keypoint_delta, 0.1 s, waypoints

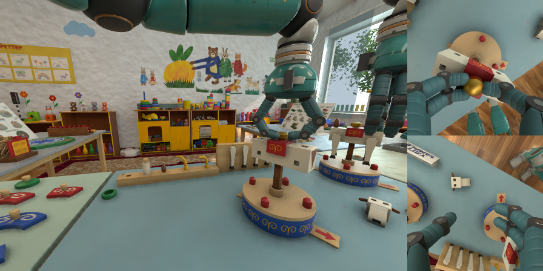R 333 37 272, 0 100 0, -73 0 -68, 55, tips 0 -36 146, 12 35 147, -12 35 147. L 169 74 301, 0 100 0, 85 0 -52, 14, tips 0 16 128, 12 -16 130, -12 -13 129. Base. Head 6 12. Camera 250, 0 21 98, 100 0 0

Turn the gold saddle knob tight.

R500500500502499503496499497t500501500i500500500m500500500 L500499500483500500517500500t500482488i500518490m500515492 B500500500 E499500
